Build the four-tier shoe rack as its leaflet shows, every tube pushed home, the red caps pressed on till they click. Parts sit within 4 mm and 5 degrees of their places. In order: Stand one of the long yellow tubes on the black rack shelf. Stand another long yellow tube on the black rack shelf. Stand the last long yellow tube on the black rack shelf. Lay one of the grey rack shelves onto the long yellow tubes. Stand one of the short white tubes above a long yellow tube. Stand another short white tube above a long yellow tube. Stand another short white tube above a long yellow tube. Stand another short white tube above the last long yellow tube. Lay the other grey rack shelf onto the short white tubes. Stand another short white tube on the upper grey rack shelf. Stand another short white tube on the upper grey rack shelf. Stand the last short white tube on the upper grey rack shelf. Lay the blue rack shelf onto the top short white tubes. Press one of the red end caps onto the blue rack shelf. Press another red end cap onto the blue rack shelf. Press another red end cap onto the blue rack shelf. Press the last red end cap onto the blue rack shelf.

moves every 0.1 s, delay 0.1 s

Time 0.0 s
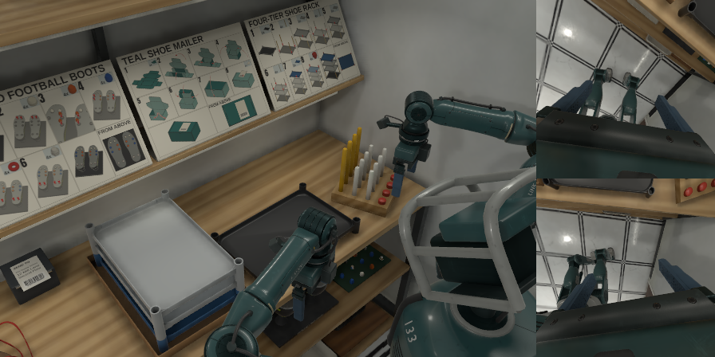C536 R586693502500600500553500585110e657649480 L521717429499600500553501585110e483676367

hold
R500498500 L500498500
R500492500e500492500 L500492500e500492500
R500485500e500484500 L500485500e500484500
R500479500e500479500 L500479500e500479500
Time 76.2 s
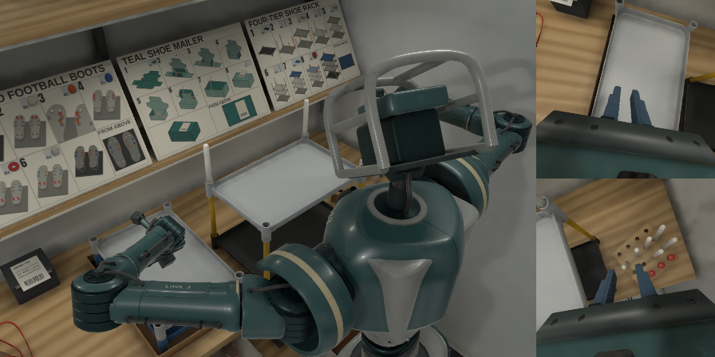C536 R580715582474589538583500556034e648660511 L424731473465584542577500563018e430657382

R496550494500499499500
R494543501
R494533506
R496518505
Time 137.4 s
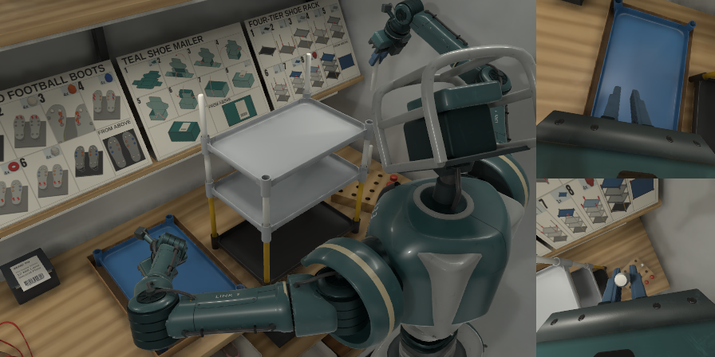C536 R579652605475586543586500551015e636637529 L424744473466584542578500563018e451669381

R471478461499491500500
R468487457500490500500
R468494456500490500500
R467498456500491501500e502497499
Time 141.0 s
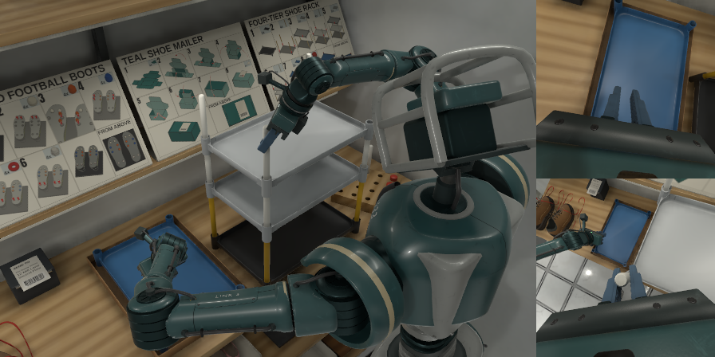C536 R496657488451587512525500597015e586621519 L424744473466584542578500563018e451669381

R500503500
hold
hold
hold
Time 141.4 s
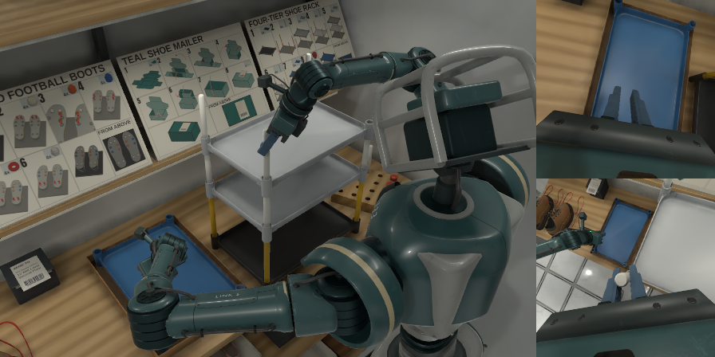C536 R496657488451587512525500597015e586622519 L424744473466584542578500563018e451669381

hold
R500503500
R500506500
R500508500
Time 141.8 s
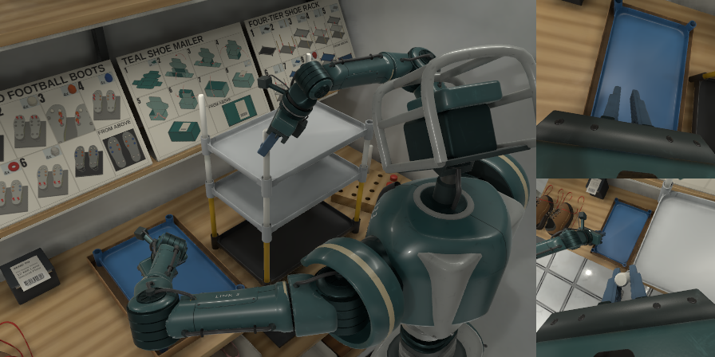C536 R496659488451587512525500597015e586622520 L424744473466584542578500563018e451669381

R500506500
hold
R501500500500500500519
hold
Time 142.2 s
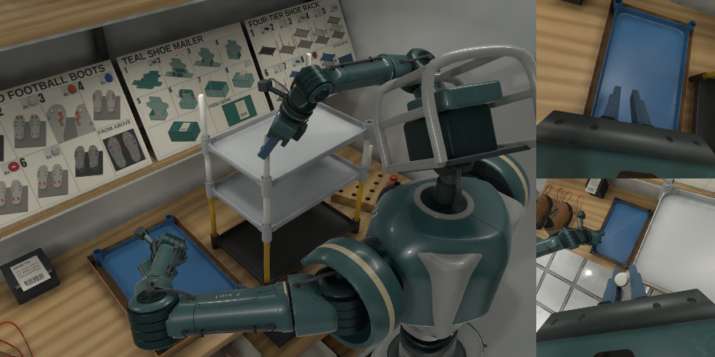C536 R496660488451587512525500597020e586623520 L424744473466584542578500563018e451669381

R500499500
hold
hold
hold
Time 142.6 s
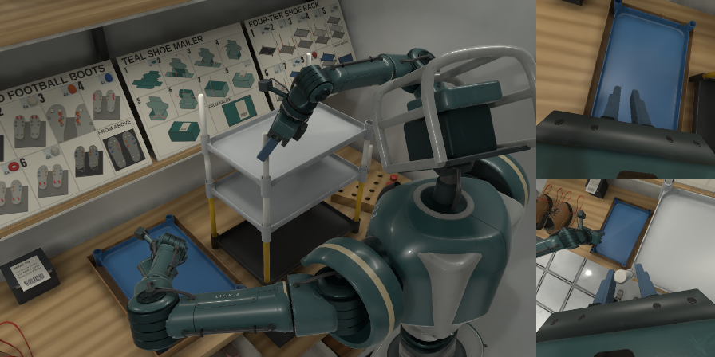C536 R496660488451586512525500597034e586623520 L424744473466584542578500563018e451669381

hold
R507486498
R514471496e511485495
R521460496e516481494
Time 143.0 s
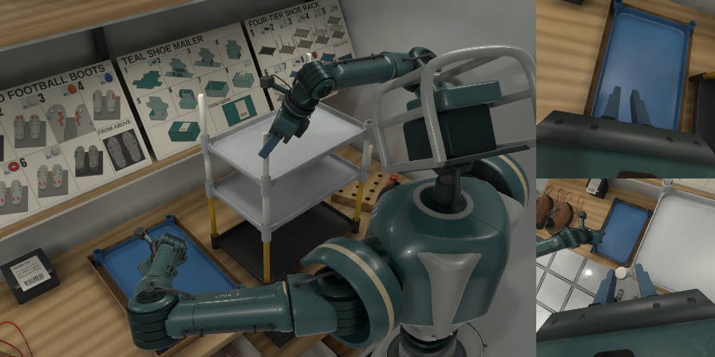C536 R499654487451586512525500597034e589620519 L424744473466584542578500563018e451669381

R526457500e519483495
R529469516500504500500
R532483533500507500500
R533494544500508499500
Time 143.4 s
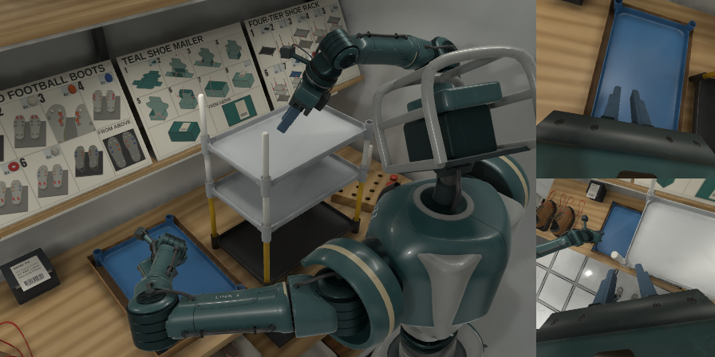C536 R511640493452586515530500595034e600616520 L424744473466584542578500563018e451669381

R533499546500509499500e537509512
R532501546500509500500e537510510
R533500546500509500500
R533500546500509499500
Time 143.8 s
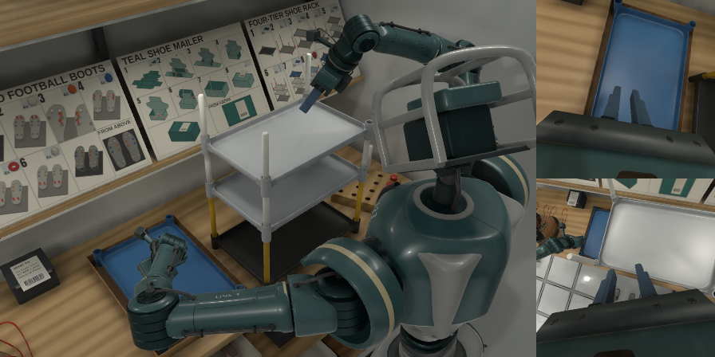C536 R525640513454586521542501591034e616621525 L424744473466584542578500563018e451669381

R532500547500509499500
R532500546500509500500
R533500546501509500500e529511501
R533500546501509500500e526510499
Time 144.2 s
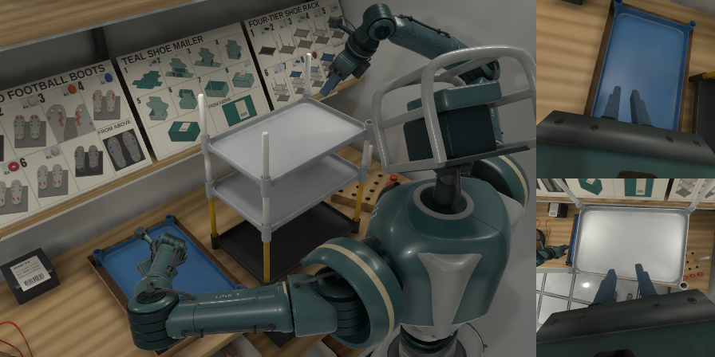C536 R539640533457586527554500584034e629627527 L424744473466584542578500563018e451669381

R532500546500509499500e522510499
R532501546500509499500e519510499
R532500545500509500500
R533500545501509500500
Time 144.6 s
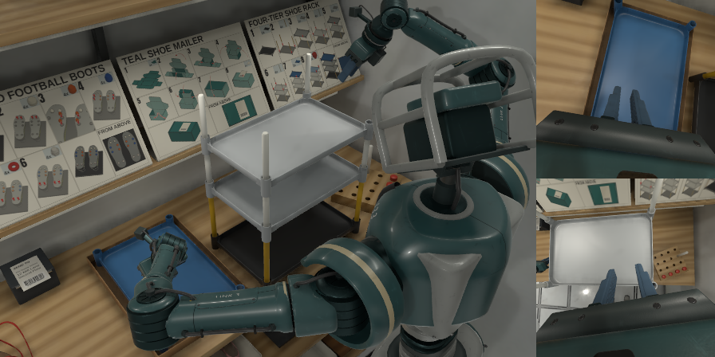C536 R553640553461587532564500577034e637632527 L424744473466584542578500563018e451669381

R533500545501509500500
R532500545500509500500
R532500545500508500500e507503499
R533501546500509499500e505500498
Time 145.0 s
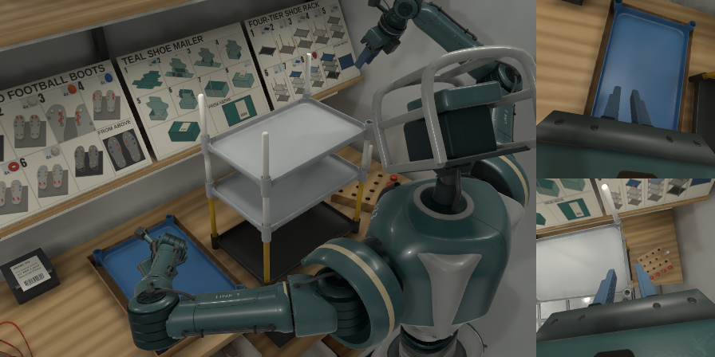C536 R567640573466587536573500568034e642635526 L424744473466584542578500563018e451669381

R533502545500509499500
R532506544501510500500
R531512543501510500500
R529522540501510500500
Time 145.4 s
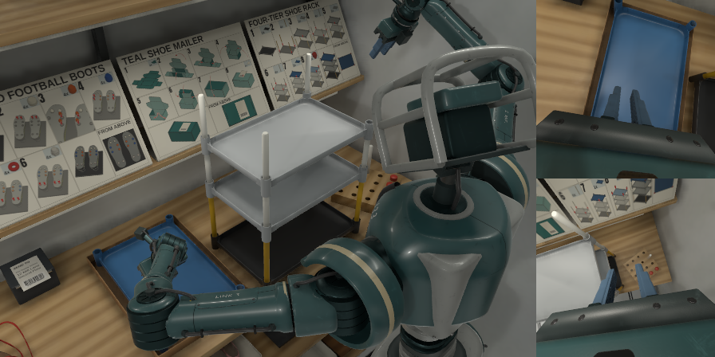C536 R581642592471587541582500557034e642636527 L424744473466584542578500563018e451669381

R526531536501510500500
R521540528500509500500
R517547520500507500500e513516499
R512551513501506500500
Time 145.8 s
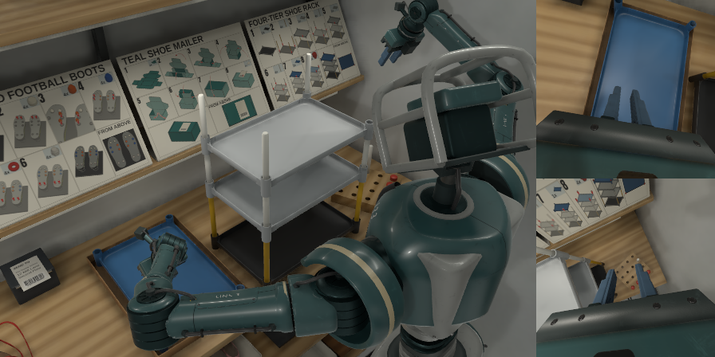C536 R590659605477587544589500546034e645643527 L424744473466584542578500563018e451669381

R508553508501506500500
R505553505500506500500
R505554504500505500500
R504554504500505500500
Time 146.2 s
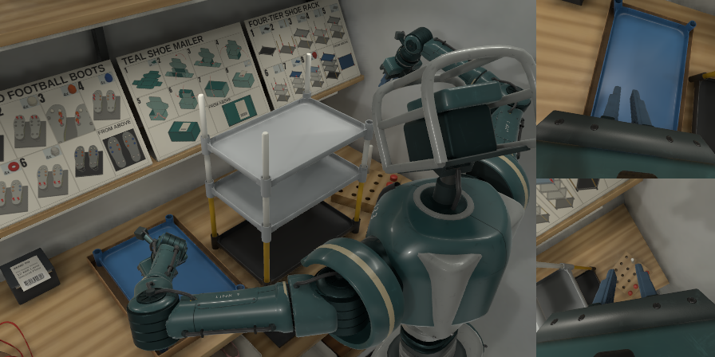C536 R593682608481587546592500538034e651651526 L424744473466584542578500563018e451669381

R504554503500505500500
R503554502500503500500e504511499
R502554502e502509499
R501554501e499509501
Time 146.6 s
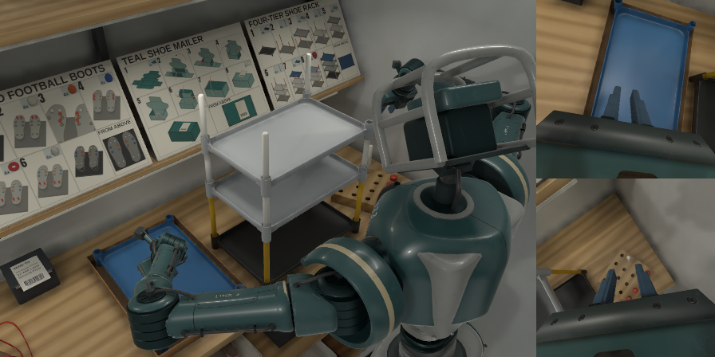C536 R595706609483587547594500534034e653656526 L424744473466584542578500563018e451669381

R500554501
R499554504501500500500
R498552507
R497543510
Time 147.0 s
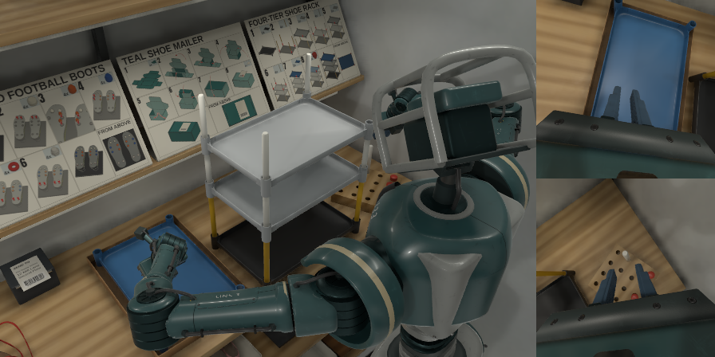C536 R594729610483586547594500534034e649662528 L424744473466584542578500563018e451669381

R496532511
R497517508
hold
hold
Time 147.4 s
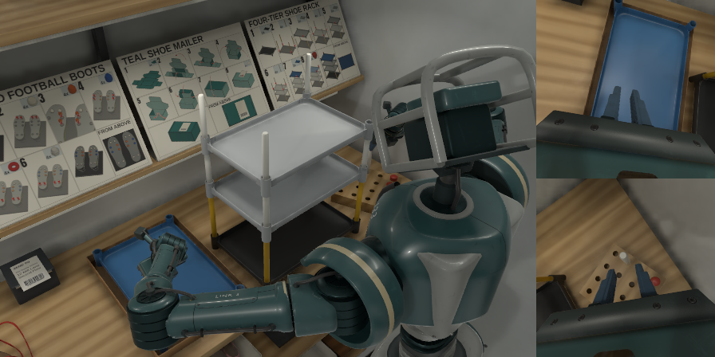C536 R593738614483586547594500534034e643665530 L424744473466584542578500563018e451669381

hold
hold
hold
R498512507
R495525513
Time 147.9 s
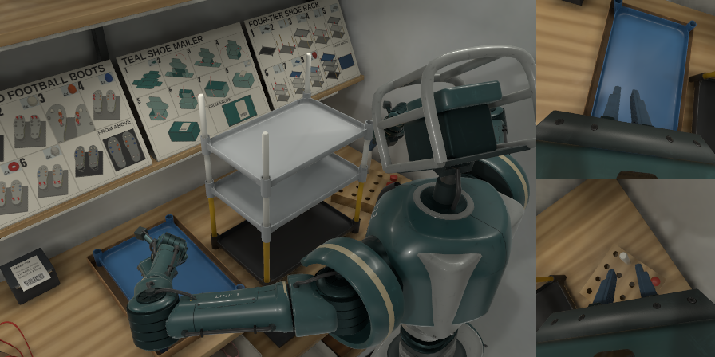C536 R593740615483586548594500534034e642666530 L424744473466584542578500563018e451669381

R493532516499500499500
R494531517
R495526514
R497520510
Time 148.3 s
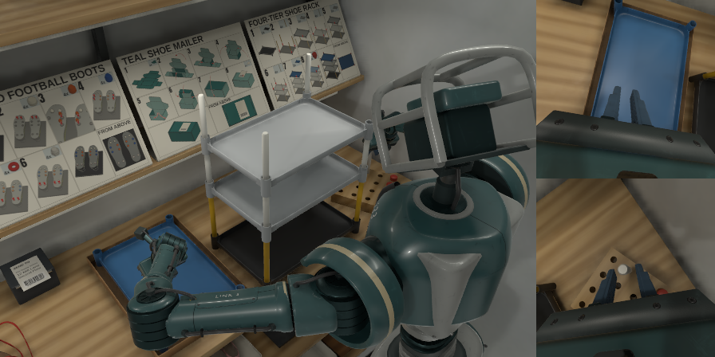C536 R590753622483587547594500534034e628675533 L424744473466584542578500563018e451669381

R498512506
hold
hold
R501499500500500500466
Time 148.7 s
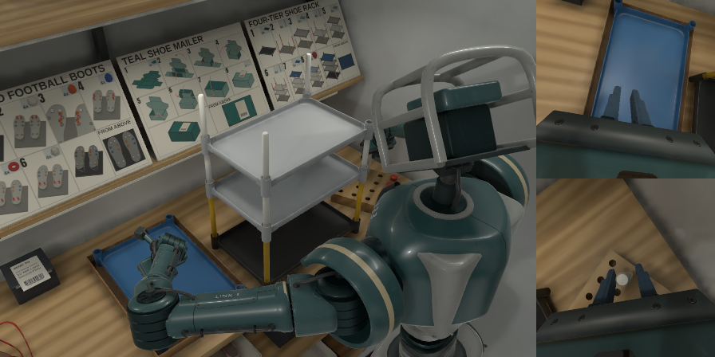C536 R589756623483587547594500534034e624679533 L424744473466584542578500563018e451669381

hold
hold
hold
hold
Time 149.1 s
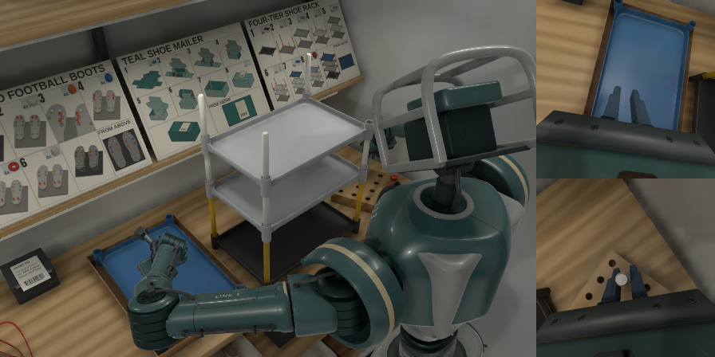C536 R590755623483587547594500534016e624679533 L424744473466584542578500563018e451669381

hold
R500498500 L501501502
R500484500e508486502 L509504512
R500467500e516475502 L519507523
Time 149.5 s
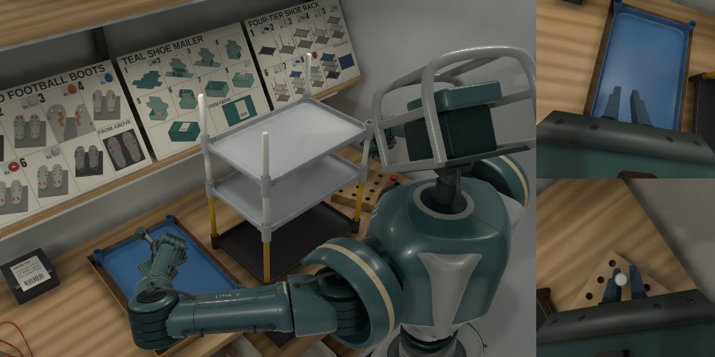C536 R590753623483587547594500534015e625676533 L426745475466584542578500563018e451670383

R500454500e520470500 L527510533
R499448500 L530512538
R499444500 L533513540
R499444500 L532512540
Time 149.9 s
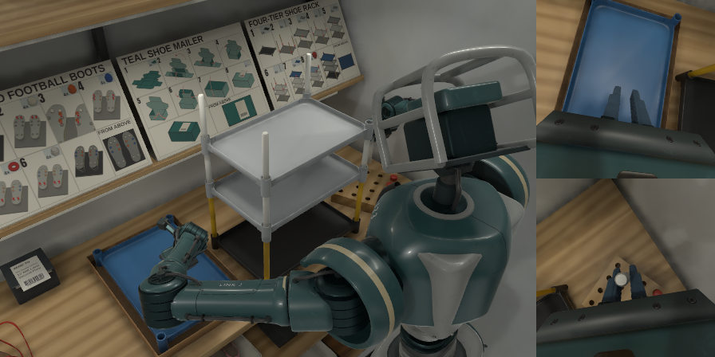C536 R590731623484587547594499534015e633664533 L438749491466584542578500563018e453675399

R500443500 L533513540e514510541
R500444500 L532512539
R499444500e503477497 L527510534
R499444500 L521508526
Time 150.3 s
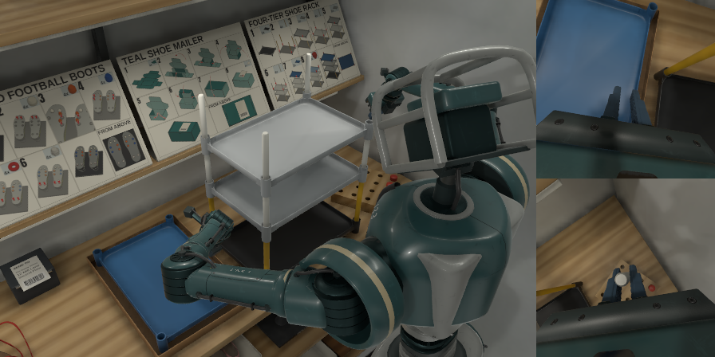C536 R590707623483587547594500534015e636655532 L451755507466584542578500563018e460680416

R499444500 L511504514
R500445500
R500444500
R499444499
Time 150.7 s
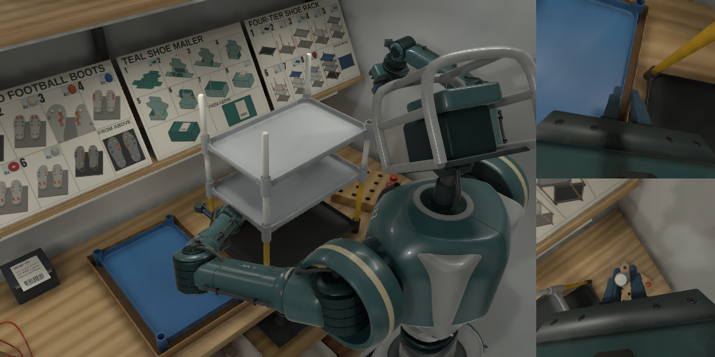C536 R590682623484587547594499534015e634647532 L454756511466584542578500563018e462681419

R498444497
R497446493e486474497
R495448485
R493452476500500501500
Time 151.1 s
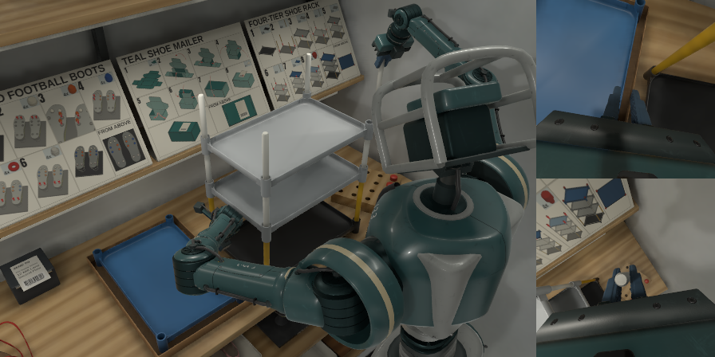C536 R588658620484587547594499534015e629637531 L454756511466584542578500563018e462681419

R489463465500499501500
R487472456500498500500
R485484450499497500500
R484492447499497500500e526501491
